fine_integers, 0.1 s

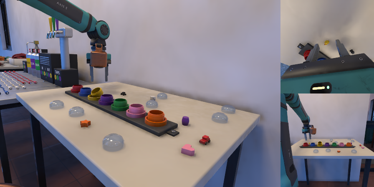R 603 -89 59, -5 -5 -100, 71 -70 0, 55. Camera 0 -680 191, 84 50 -23, 52 -86 4
60330,-8861,5881,28715,11983,-1049,5503

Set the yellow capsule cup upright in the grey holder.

60262,-8907,5272,28988,12096,21,5503
